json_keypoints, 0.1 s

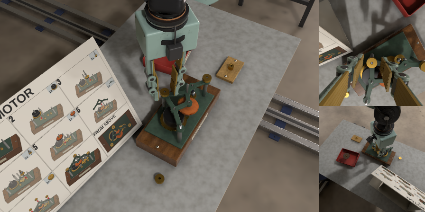R 826 305 143, 0 0 -100, -77 64 0, 42. Camera 1309 573 834, -50 -30 -81, -51 86 0
{"arm": {"points": [826.4, 305.3, 262.6, 850.2, 285.0, 142.6, 802.2, 325.1, 142.7]}}

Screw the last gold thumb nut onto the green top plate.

{"arm": {"points": [826.4, 305.3, 267.1, 850.1, 285.0, 147.1, 802.2, 325.0, 147.2]}}
